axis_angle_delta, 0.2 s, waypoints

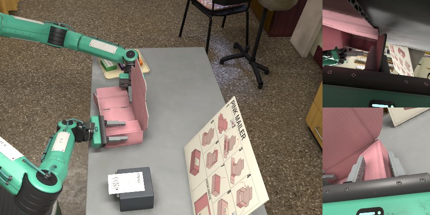R 613 -156 868, 97 9 -20, 1 -93 -38, 50. L 679 54 837, -11 -92 -39, 99 -10 -5, 4. Base. Camera 511 -1129 1847, 18 73 -66, 98 -20 5

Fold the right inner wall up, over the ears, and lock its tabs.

right position: -0.3 -0.4 -2.1; rotation: -0.76 0.62 0.16 27.3; gripper: 3.7
left position: -0.3 -0.2 -0.4; rotation: 0.61 -0.17 -0.77 0.8; gripper: 0.6
base: 0.0 0.0 0.0
